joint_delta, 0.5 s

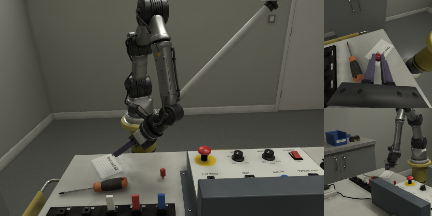R joints -21 20 28 114 -41 63 -8, 255 -52 875, -25 -72 -65, -91 41 -10, 13. Camera 901 101 1286, -93 -1 -38, 0 100 -4

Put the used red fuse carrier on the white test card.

R513552571519379482544487
